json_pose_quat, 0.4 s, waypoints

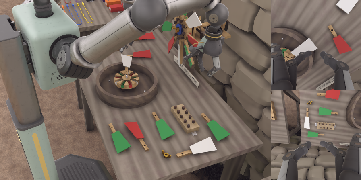R 532 -417 372, 0 0 -100, 0 100 0, 24, tips 0 -22 145, 23 100 131, 0 19 146, -23 100 131. L 551 225 153, -6 0 -100, 90 43 -5, 24, tips 0 21 145, 23 -100 132, 0 -20 147, -23 -102 129. Base. Camera -196 -1090 1049, 40 66 -63, 86 -51 1
{"right": {"position": [0.532, -0.417, 0.372], "rotation": [0.001, 0.000, -1.000, 0.000], "gripper": 0.024, "thumb": [0.000, -0.022, 0.145], "index": [0.023, 0.100, 0.131], "middle": [0.000, 0.019, 0.146], "ring": [-0.023, 0.100, 0.131]}, "left": {"position": [0.551, 0.225, 0.153], "rotation": [0.023, -0.536, -0.844, 0.015], "gripper": 0.024, "thumb": [0.000, 0.021, 0.145], "index": [0.023, -0.100, 0.132], "middle": [0.000, -0.020, 0.147], "ring": [-0.023, -0.102, 0.129]}, "base": [0.000, 0.000, 0.000]}

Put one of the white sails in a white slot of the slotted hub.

{"right": {"rotation": [0.000, 0.000, -1.000, 0.000], "index": [0.023, 0.103, 0.128], "middle": [0.000, 0.020, 0.146], "ring": [-0.023, 0.103, 0.128]}, "left": {"position": [0.601, 0.293, 0.149], "rotation": [0.011, -0.253, -0.967, 0.017], "gripper": 0.023, "index": [0.023, -0.103, 0.128]}}
